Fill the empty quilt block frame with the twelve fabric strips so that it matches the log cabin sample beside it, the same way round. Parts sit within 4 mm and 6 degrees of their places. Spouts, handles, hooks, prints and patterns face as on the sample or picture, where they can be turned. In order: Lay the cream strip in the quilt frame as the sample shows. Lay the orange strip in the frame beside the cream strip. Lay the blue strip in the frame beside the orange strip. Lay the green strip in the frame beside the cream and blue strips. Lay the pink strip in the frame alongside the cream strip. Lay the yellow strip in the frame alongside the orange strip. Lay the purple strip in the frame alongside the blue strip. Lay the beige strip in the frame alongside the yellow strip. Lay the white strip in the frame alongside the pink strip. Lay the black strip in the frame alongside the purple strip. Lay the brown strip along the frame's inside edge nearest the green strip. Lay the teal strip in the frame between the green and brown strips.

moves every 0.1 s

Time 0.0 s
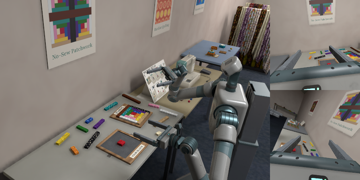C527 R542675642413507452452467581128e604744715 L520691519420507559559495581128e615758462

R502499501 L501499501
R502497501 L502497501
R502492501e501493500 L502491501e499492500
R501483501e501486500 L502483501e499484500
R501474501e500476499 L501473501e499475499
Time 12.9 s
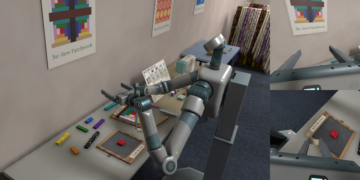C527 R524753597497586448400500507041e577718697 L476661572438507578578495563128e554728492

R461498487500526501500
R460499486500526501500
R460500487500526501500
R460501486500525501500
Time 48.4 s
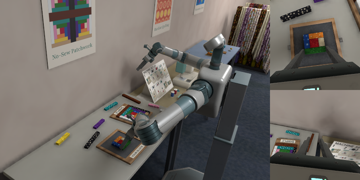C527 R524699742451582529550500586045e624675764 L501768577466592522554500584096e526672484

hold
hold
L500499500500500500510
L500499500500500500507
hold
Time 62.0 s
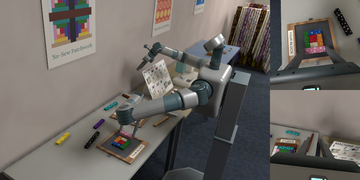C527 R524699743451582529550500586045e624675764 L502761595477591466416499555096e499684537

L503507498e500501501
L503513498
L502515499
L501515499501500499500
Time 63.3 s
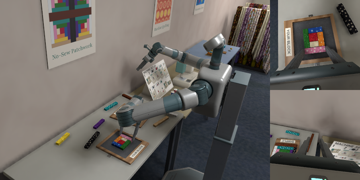C527 R524699742451582529550500586045e625675764 L503768595477591466416499554106e500686537

hold
hold
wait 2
L501491499
L498483499
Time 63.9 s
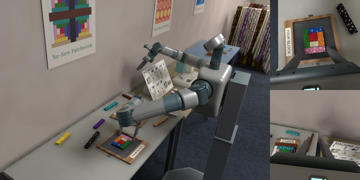C527 R524699742451582529550500586045e625675764 L503768595477591466416499554103e500686537

L487476499499503500500
L472474498499507501525
L456477497498514502500
L444480497497519502500e498477487
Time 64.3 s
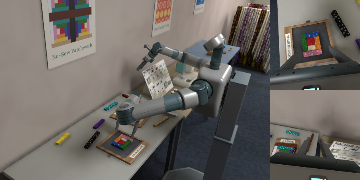C527 R524699743451582529550500586045e625675764 L498761594476591467418499558124e499681534

L439485496497523503500e499478487
L437487497497524503500e500480487
L437490497497525504500e501483486
L438491497497525504500
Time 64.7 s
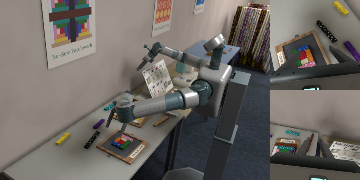C527 R524699742451582529550500586045e624675764 L476756593465589471437500578128e499675530

L438493497498525505500
L439493498498525505500
L439495498499525505500
L440495499499525505500
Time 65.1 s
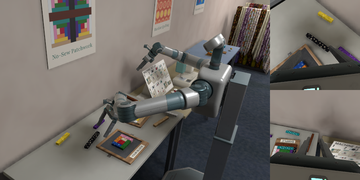C527 R524699742451582529550500586045e624675764 L459755592456587479457500590128e501671525

L440496499499525505500e503493489
L440497499499525505500
L440497500500525505500
L440499500500525505500
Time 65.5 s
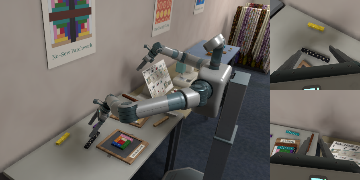C527 R524699742451582529550500586045e624675764 L437754591447584492486500599128e502669521

L439499500501524505500
L439500500501524506500e500502501
L438501500501525505500e497502508
L438503500501525505500e495504514
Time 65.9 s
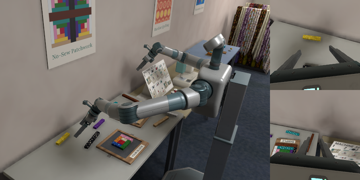C527 R524699742451582529550500586045e624675764 L420754591443582505509500600128e502670520

L438505501502524505500e494508520
L441507500502521505500
L450510500502515504500
L461513500502509503500
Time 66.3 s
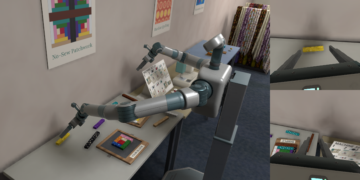C527 R524699742451582529550500586045e624675764 L399757590443580522536500593128e500672526

L476515500501504502500
L489517500
L497514501
L501510500500500501500
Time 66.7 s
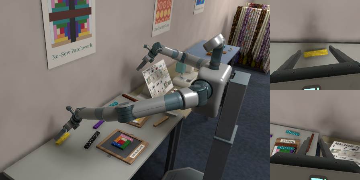C527 R524699742451582529550500586045e624675764 L392762590443579524539500592128e499677532

hold
hold
L502500500
hold
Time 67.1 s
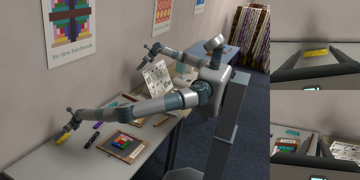C527 R524699742451582529550500586045e624675764 L392764590443578524539500592128e499678533

hold
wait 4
L503498501
hold
hold
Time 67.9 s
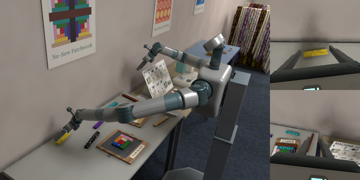C527 R524699742451582529550500586045e624675764 L393764590443578524539500592128e499678533

L502498500
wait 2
L501504499
L501509499
L501513499
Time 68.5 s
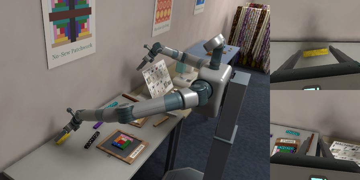C527 R524699742451582529550500586045e624675764 L393766590443578524539500592128e499679533

L501513499
L501510499
L502507499
hold
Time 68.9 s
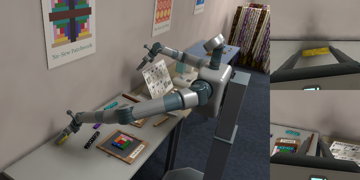C527 R524699742451582529550500586045e624675764 L392769590443578524539500592128e499681535

hold
hold
L502498501500500500492
hold
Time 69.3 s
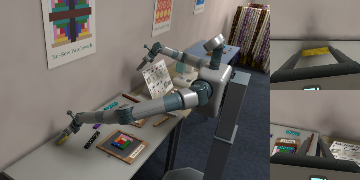C527 R524699742451582529550500586045e624675764 L392770590443578524539500592124e499682535

hold
hold
L502498500500500500494
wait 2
L502490500
L503481500500501500500
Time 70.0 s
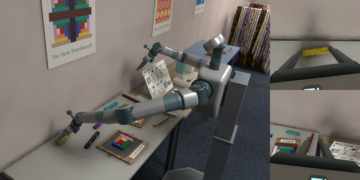C527 R524699742451582529550500586045e624675764 L392769590443578524539500592124e499681535

L509474501500505500500
L516472502500509500500
L522476503501516500500
L526481505501521500500
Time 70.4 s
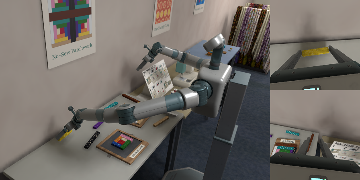C527 R524699742451582529550500586045e624675764 L397761591446578530549500587124e500677528

L528486505501525500500
L528489505500526500500
L528490505500527500500
L527491506500527500500
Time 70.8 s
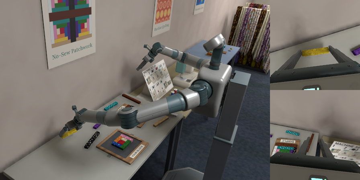C527 R524699742451582529550500586045e624675764 L405758592456579544571500570124e503677520

L527492505500527500500
L527492505501527501500
L527493504501527501500
L527493504501527501500
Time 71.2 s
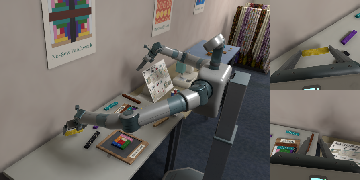C527 R524699742451582529550500586045e624675764 L412756594469578554586500550124e505680517

L527494504500527500500
L527494504500527500500
L527495503500527500500
L527495503500527500500
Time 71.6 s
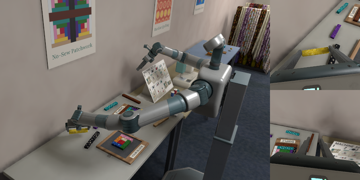C527 R524699742451582529550500586045e624675764 L421755595488578561598500520124e505682518

L527495502500527500500
L527495502500527500500
L527496501500527500500
L527496501500527500500
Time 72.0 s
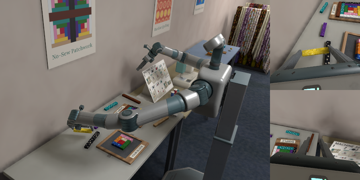C527 R524699742451582529550500586045e624675764 L428754595504578562600500494124e503683523

L528496501500527500500
L528496501500527500500
L528496500499527500500
L528496499499526500500
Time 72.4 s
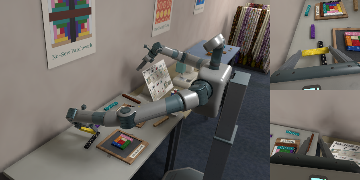C527 R524699742451582529550500586045e624675764 L436753596522578559594500465124e501683529

L528497499499526500500
L528497499500527500500
L528497499500527500500
L528496498500527500500
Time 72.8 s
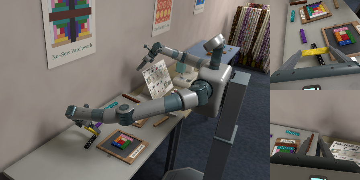C527 R524699742451582529550500586045e624675764 L445753596539578548577501437124e499683536

L527497498500527500500
L527497497500527500500
L526498497500526500500
L525497497500526500500e496495524
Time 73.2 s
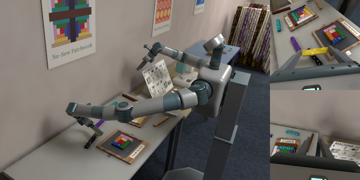C527 R524699742451582529550500586045e624675764 L452752595550578537559501419124e498682542

L525498497499526500500
L524498497499527500500
L524498497499527500500
L523498497500527500500
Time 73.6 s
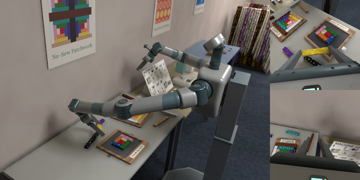C527 R524699742451582529550500586045e625675764 L460752594559579519530500405124e497681547

L523498496500527500500
L523499496500527500500
L523499497500526500500
L523499497500526500500
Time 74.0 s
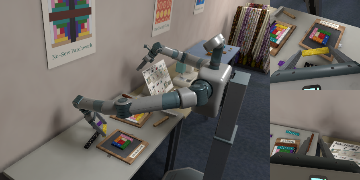C527 R524699742451582529550500586045e625675764 L467752594562579501501500400124e497680549

L523500497500526500500
L523500496500527500500
L523501496500527500500
L524501497500526500500e498494505
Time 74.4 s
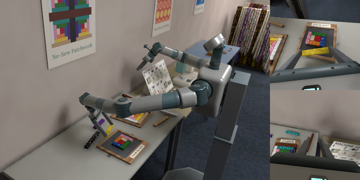C527 R524699742451582529550500586045e625675764 L473753593560579485476500403124e496679549

L524503497500525500500e497491506
L524504498500523499500e498490506
L524508498500519499500e499499505
L522512499500513499500e501503502
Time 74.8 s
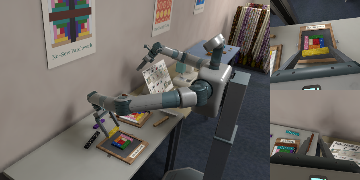C527 R524699742451582529550500586045e625675764 L480754592554579470451500413124e496677549

L516516499500508500500e501510504
L509517499e501509505
L504514500e501510507
L502509500
